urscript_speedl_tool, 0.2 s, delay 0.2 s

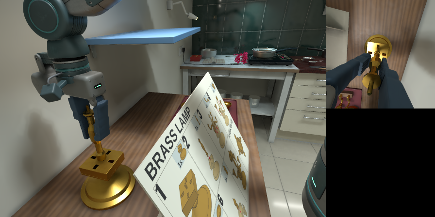R -187 232 350, -1 100 0, -89 0 46, 26. Base. Camera 412, -2 45 89, 100 5 0

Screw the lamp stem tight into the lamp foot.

speedl(in_tool([-0.025, -0.006, 0.000, -0.01, 0.00, 1.94]), a=5)
rq_move(255)
set_base([0.000, 0.000, 0.00])
